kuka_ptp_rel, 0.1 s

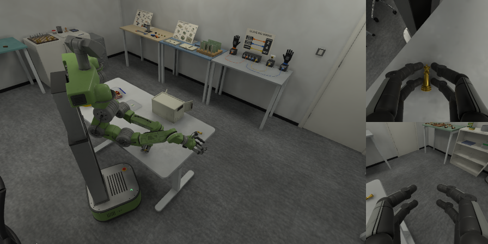R joints 36 -27 87 51 40 -68 84, 600 -475 233, 82 -20 -54, -24 -97 0, 40, tips 18 -28 147, 18 28 146, -18 28 147, -18 -28 146. L joints -53 10 57 22 67 -144 -7, 294 -154 23, -35 20 -91, 48 88 1, 13, tips 18 15 147, 18 -15 147, -18 -16 146, -18 16 147. Torso joints 658. Base. Camera 14 -1196 1202, 38 66 -64, 89 -45 6

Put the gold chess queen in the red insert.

L: GRIP(4.7)
L: SET_thumb({thumb_x 0.0, thumb_y -1.5, thumb_z 0.0})
L: SET_index({index_x 0.0, index_y 1.4, index_z 0.0})
L: SET_middle({middle_x 0.0, middle_y 1.1, middle_z 0.0})
L: SET_ring({ring_x 0.0, ring_y -1.3, ring_z 0.0})
